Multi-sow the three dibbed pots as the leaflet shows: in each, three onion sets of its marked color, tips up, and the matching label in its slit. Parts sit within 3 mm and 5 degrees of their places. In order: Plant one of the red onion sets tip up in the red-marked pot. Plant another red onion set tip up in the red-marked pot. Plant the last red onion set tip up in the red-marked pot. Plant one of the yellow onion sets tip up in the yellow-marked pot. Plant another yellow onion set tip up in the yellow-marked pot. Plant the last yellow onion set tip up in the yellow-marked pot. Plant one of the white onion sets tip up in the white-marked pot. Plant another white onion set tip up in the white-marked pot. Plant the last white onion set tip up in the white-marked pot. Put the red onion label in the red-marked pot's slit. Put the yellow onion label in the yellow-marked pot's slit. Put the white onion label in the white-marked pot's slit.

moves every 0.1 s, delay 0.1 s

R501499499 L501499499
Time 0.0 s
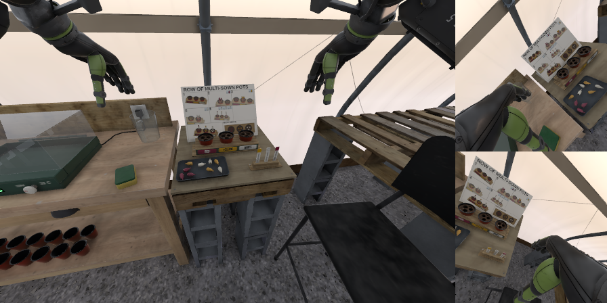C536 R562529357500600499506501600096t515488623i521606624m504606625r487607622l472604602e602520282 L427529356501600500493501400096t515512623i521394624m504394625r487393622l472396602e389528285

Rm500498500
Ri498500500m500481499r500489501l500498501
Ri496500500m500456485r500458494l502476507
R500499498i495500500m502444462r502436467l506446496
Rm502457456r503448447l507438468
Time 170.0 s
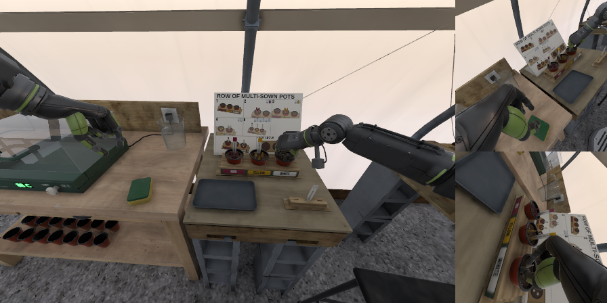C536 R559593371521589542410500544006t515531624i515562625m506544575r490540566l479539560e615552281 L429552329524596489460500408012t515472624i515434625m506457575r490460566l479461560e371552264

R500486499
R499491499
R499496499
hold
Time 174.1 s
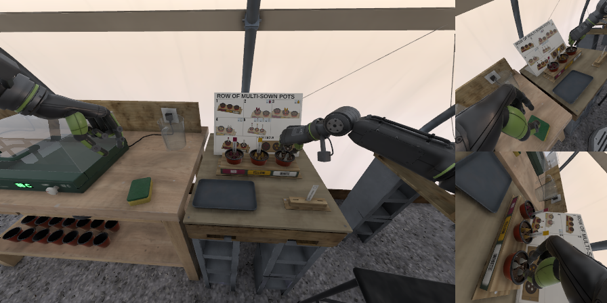C536 R561588371520589542410500544004t515533625i515560626m506544574r490540566l479539560e615550281 L429552329524596489460500408012t515472624i515434625m506457575r490460566l479461560e371552264

R500495497499505501500t500497500i500503500
R500490494498511502500
R501488488497515502500
R502488483497517503500
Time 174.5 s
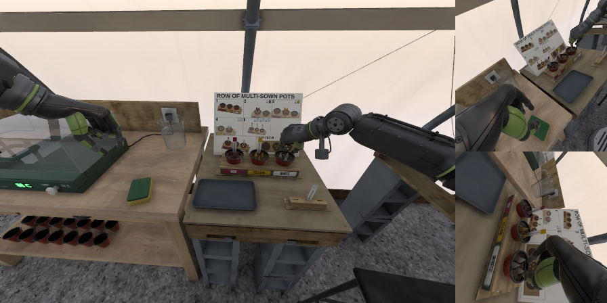C536 R561586370522590539414499551006t515531625i516562626m506544574r490540566l479539560e615549280 L429552329524596489460500408012t515472624i515434625m506457575r490460566l479461560e371552264

R503490479497518503500
R503492478497518504500
R504494478498519504500e505491491
R504495478498519504500
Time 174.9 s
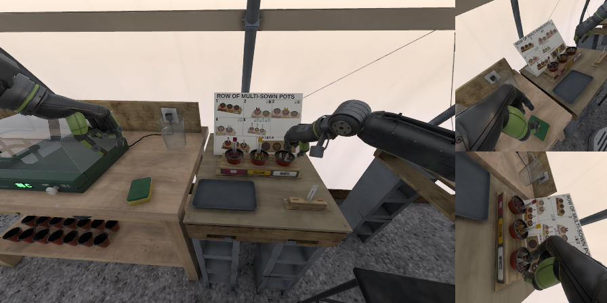C536 R563582361527593527433498574008t515530625i516563626m506544574r490540566l479539560e618546276 L429552329524596489460500408012t515472624i515434625m506457575r490460566l479461560e371552264

R503495477498518504500
R503496477498518504500
R504498477498518504500
R504498477499518504500
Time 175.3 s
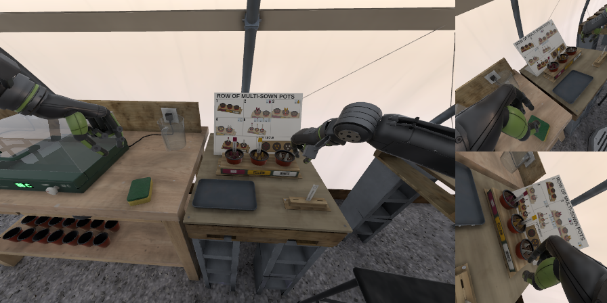C536 R565581351527595517456497590008t515530625i516563626m506544574r490540566l479539560e620543272 L429552329524596489460500408012t515472624i515434625m506457575r490460566l479461560e371552264

R503498477499518504500
R504499477499518505500
R504500477500518505500
R504500477500518504500
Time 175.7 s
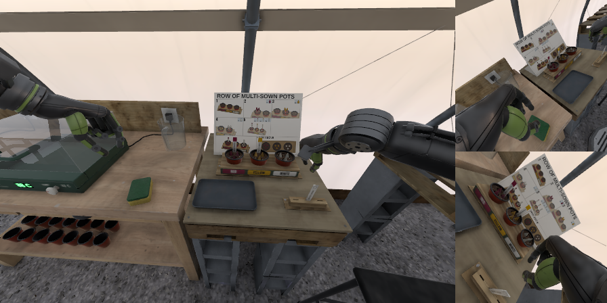C536 R567581341524597509482495598008t515530625i516563626m506544574r490540566l479539560e622543269 L429552329524596489460500408012t515472624i515434625m506457575r490460566l479461560e371552265

R504501477500518504500
R504503478500518504500
R502504482500515504500e501498498
R501504488500512503500e500497500
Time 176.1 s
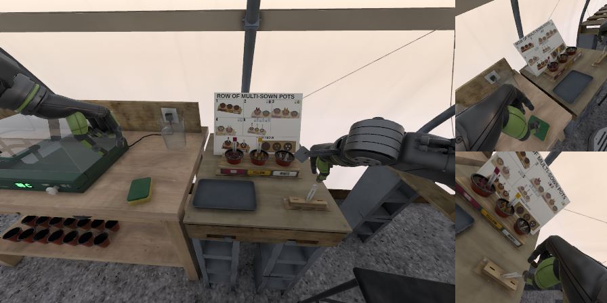C536 R569582332520598504508494599008t515530625i516563626m506544574r490540566l479539560e623543267 L429552329524596489460500408012t515472624i515434625m506457575r490460566l479461560e371552265

R500502494500507501500
R499500498500503500500
hold
hold
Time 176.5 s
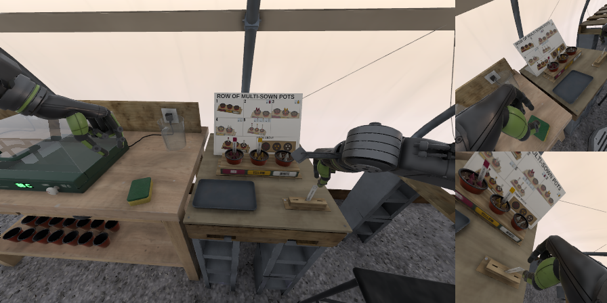C536 R569583329518598503518494598008t515530625i516563626m506544574r490540566l479539560e623542267 L429552329524596489460500408012t515472624i515434625m506457575r490460566l479461560e371552264

R499499498
hold
hold
hold
R499507500
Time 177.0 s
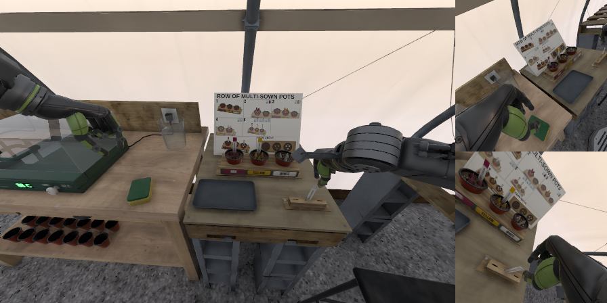C536 R569583329518598503518494598008t515530625i516563626m506544574r490540566l479539560e623542267 L429552329524596489460500408012t515472624i515434625m506457575r490460566l479461560e371552265

R499514501
R499516500
R499513499
R499509499
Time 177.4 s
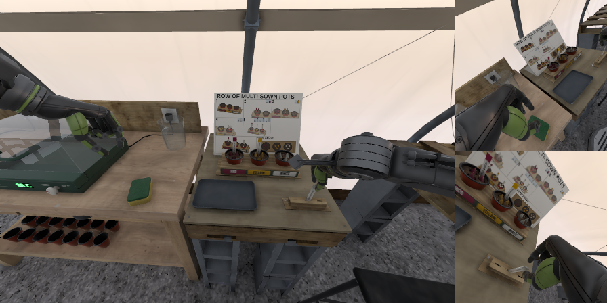C536 R569589330518598502518494598008t515530625i516563626m506544574r490540566l479539560e623545267 L429552329524596489460500408012t515472624i515434625m506457575r490460566l479461560e371552264

R499505499
R499502499
hold
hold
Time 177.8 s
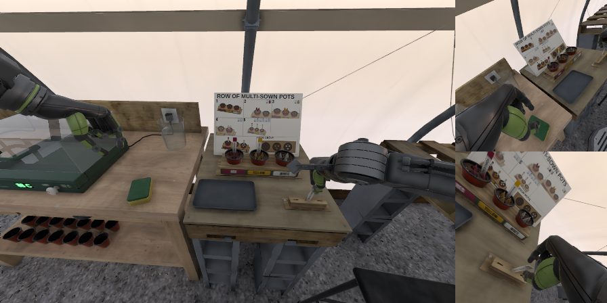C536 R569591330518598503518494598008t515530625i516563626m506544574r490540566l479539560e624546268 L429552329524596489460500408012t515472624i515434625m506457575r490460566l479461560e371552264

Rt500506500i500494500
hold
Rt500506500i500493500
Rt500505500i501493500
Rt500505500i501493500
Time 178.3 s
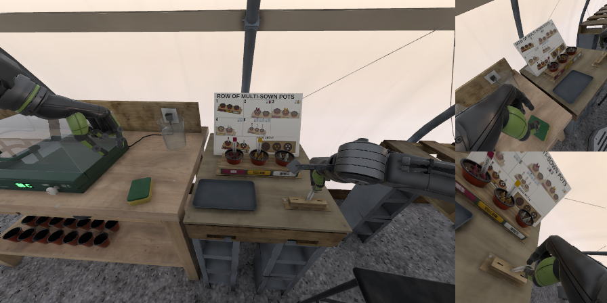C536 R569591330518598503518494598000t515536625i516557626m506544574r490540566l479539560e624546268 L429552329524596489460500408012t515472624i515434625m506457575r490460566l479461560e371552264

Rt500505500
Rt500503499
Rt501505498i501494498m500500499r500500499l500500499
Rt501508496i502489496m500500497r500500497l501500497
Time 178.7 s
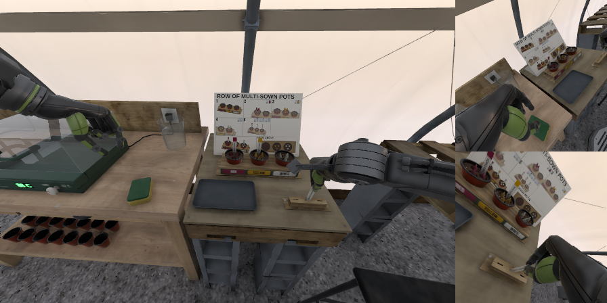C536 R569591330518598503518494598000t515539625i516553626m506544574r490540566l479539560e624546268 L429552329524596489460500408012t515472624i515434625m506457575r490460566l479461560e371552264

Rt501508497
Rm500500497r500500497
R499498499i501491497m500500497r500500497l501501497
R499493499m500500497
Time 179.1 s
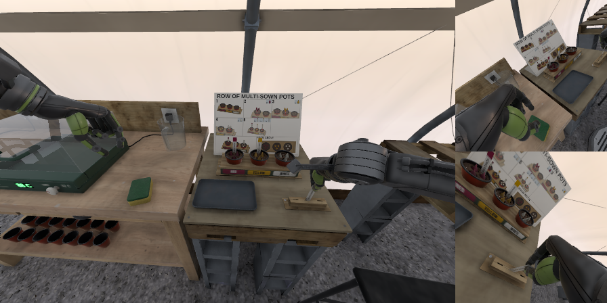C536 R569591330518598503518494598000t515539624i517551625m506544571r490540563l479539557e624546268 L429552329524596489460500408012t515472624i515434625m506457575r490460566l479461560e371552265

R499487499t501509497i501492497m500500497r500500497
R499481499m500500497r500500497l500500498
R499476499
R499472500m500500497r500501497l500500498
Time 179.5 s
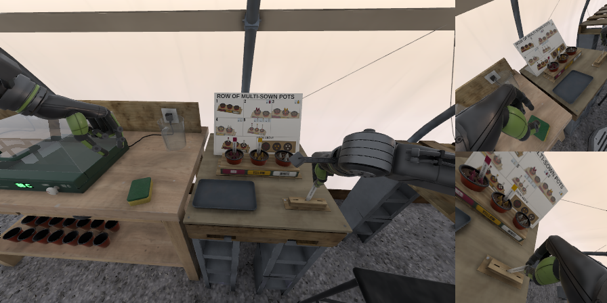C536 R569585330518598503518494598000t515539624i517551625m506544567r491540559l479540554e623544267 L429552329524596489460500408012t515472624i515434625m506457575r490460566l479461560e371552265

R498470503e495484502
R496465513e490482509
R495462526m500501498r499501499l500501499e484483517
R493471537e480487523
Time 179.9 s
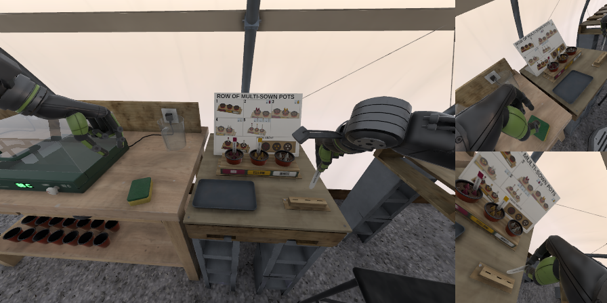C536 R568573333518598503518494598000t515539624i517551625m506544565r491541557l479540552e621538269 L429552329524596489460500408012t515472624i515434625m506457575r490460566l479461560e371552265

R492483543e478492526
R492491544r500502499l500501499e477494526
R492495543e477496524
R493498540
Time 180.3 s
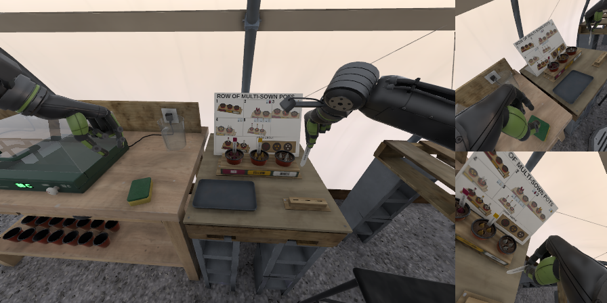C536 R566565353518598502518495598000t515539624i517551625m506545563r490542556l478541551e612534279 L429552329524596489460500408012t515472624i515434625m506457575r490460566l479461560e371552264

R493500537
R494501534
R494502531
R495504528
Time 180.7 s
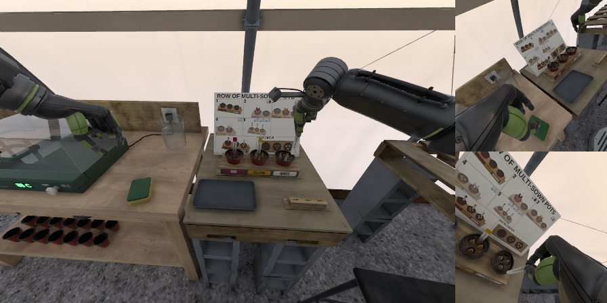C536 R563565369518598502518495598000t515539624i517551625m506545563r490543556l478542551e603533288 L429552329524596489460500408012t515472624i515434625m506457575r490460566l479461560e371552264

R496505524
R497506520
R497506517
R498509511e491501506
